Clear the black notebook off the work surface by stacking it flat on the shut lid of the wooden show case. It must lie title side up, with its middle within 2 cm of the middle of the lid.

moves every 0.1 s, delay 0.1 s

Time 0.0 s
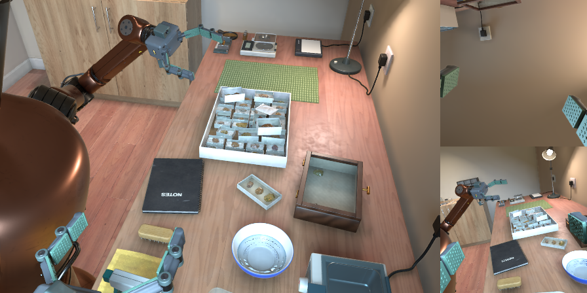C539 R469605333525507597597492476138e434684252 L492613483584507447552464577138e375670525

hold
R500499500
R499498500
R499495500e495494497 Le499499499
R499493500e492491496 L500500500
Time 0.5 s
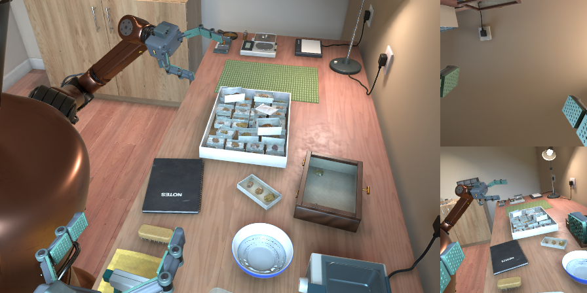C539 R469605333525507597597492476138e434684252 L492614483584507447552464577138e375670525

R499490500e490488496 Le496497497
R499489500e491487497 L500501500e495496497
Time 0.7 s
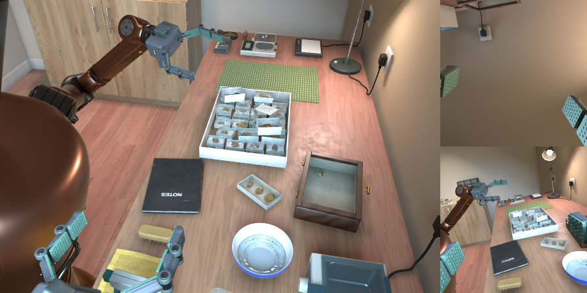C539 R469604333525507597597492476138e433682252 L493613483584507447552463577138e375670525

R499487500e492485498 Le495496496
R498485500e491483498 Le495495496
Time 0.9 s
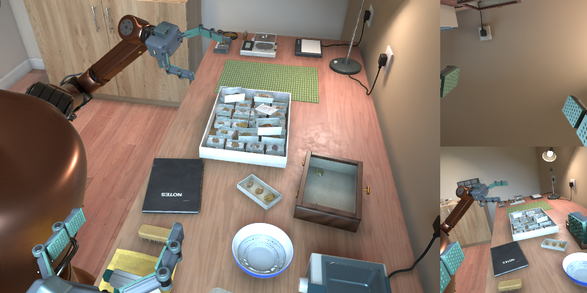C539 R468602333525507597597492476138e432680251 L493614483584507447552464577138e374669524

R498482500500500499500e491480499 Le494494495
R499480500e490478499 Le493493494
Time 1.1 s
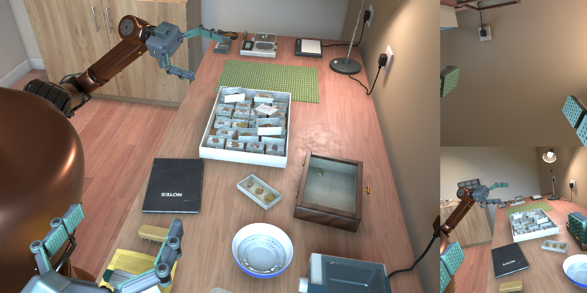C539 R468600334524507597597492476138e431677251 L493614483584507447552463577138e374669523

R500479500e490476499 L499501500e492493493
R500477500e489475500 Le492492492
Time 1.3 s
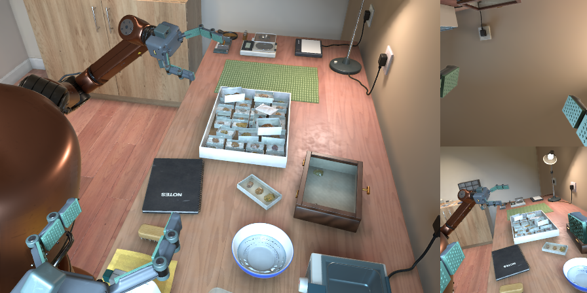C539 R468597334524507597597492476138e429674251 L493614483584507447552464577138e373668522

R499476500e489473500 Le492491491
R499474500e489471500 Le492490491
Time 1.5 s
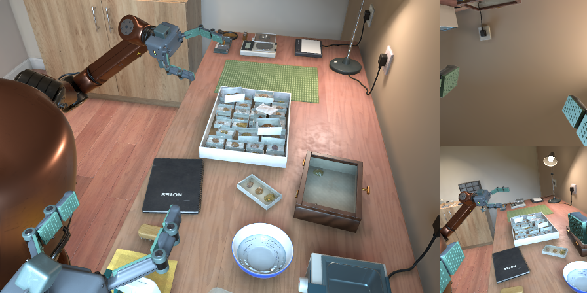C539 R468593334524507597597491476138e428670250 L493614483584507447552463577138e371667521

R499473500e489470500 Le492490490
R500472499e490469500 Le492490489
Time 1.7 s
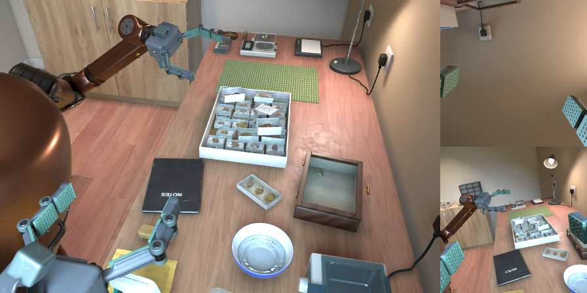C539 R468589334524507597597491476138e426665251 L492614483584507447552463577138e370665520

R500471499e490468500 Le493489489
R500470500e491467500 Le492489489
